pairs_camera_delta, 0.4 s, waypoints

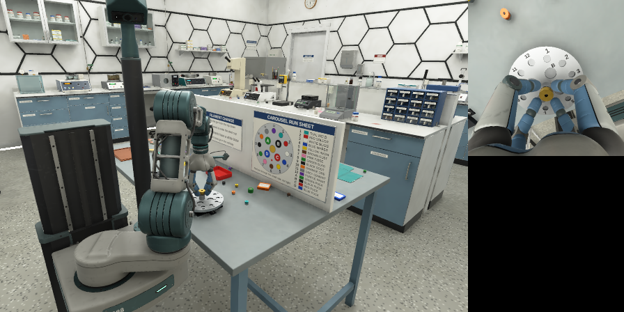R -128 134 1082, -1 94 33, -56 27 -79, 33, tips 0 -26 158, 26 0 157, 0 26 158, -26 0 158. Base. Camera 1407, 2 -94 -33

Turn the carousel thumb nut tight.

position x=+0 y=+0 z=+0 rotation rx=+0.1 ry=-11.6 rz=-4.0 grip=-1 thumb thumb_x=+0 thumb_y=+0 thumb_z=+0 index index_x=+0 index_y=+0 index_z=+0 middle middle_x=+0 middle_y=+0 middle_z=+0 ring ring_x=-1 ring_y=+0 ring_z=+0 | base forward=+0 left=+0 turn_left=+0.0
